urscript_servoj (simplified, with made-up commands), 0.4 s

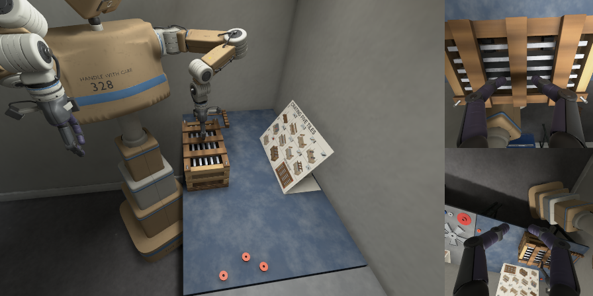R joints 133 20 -112 93 -83 40 -9, 389 -203 450, 0 0 -100, -97 23 0, 33, tips 0 -25 146, 0 24 146. L joints 97 39 -113 131 -72 -8 -28, 278 254 204, 0 0 -100, 88 -48 0, 44, tips 0 30 146, 0 -30 147. Torso joints 641. Base. Camera 939 -162 821, -57 47 -68, 62 79 2
right: servoj([2.3253, 0.3480, -1.9475, 1.6262, -1.4559, 0.6912, -0.1522])
right: rq_move(189)
right: set_thumb([0.000, -0.025, 0.146])
right: set_index([0.000, 0.024, 0.146])
left: servoj([1.6946, 0.6799, -1.9657, 2.2923, -1.2647, -0.1410, -0.4934])
left: rq_move(167)
left: set_thumb([0.000, 0.030, 0.146])
left: set_index([0.000, -0.030, 0.147])
set_torso([0.641])
set_base([0.000, 0.000, 0.0000])

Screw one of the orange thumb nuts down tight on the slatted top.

right: servoj([2.3227, 0.3409, -1.9521, 1.6141, -1.4555, 0.6929, -0.1589])
right: set_thumb([0.000, -0.026, 0.146])
left: servoj([1.6929, 0.6803, -1.9661, 2.2811, -1.2635, -0.1367, -0.5054])
left: set_index([0.000, -0.029, 0.146])
set_base([0.006, 0.007, 0.0010])
